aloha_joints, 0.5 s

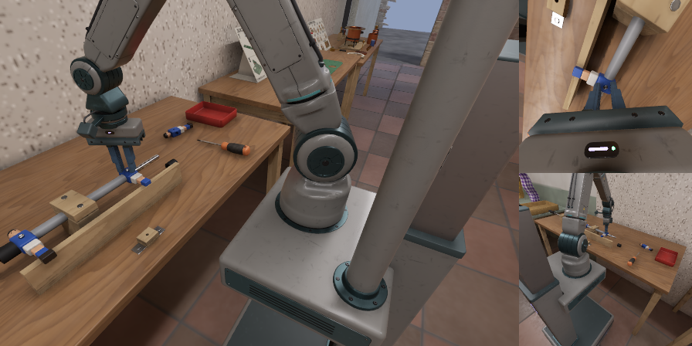R joints -21 24 -6 114 3 42 73, 497 124 95, 1 0 -100, 87 50 1, 18. Torso joints 492. Base. Camera -29 470 490, 35 -73 -59, -89 -45 3
[-0.360, 0.425, -0.099, 1.984, 0.058, 0.729, 1.276, 0.16, 0.492, 0.000, 0.000, 0.000]

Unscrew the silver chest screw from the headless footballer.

[-0.588, 0.448, -0.381, 1.986, 0.238, 0.739, 2.284, 0.16, 0.492, 0.000, 0.000, 0.000]
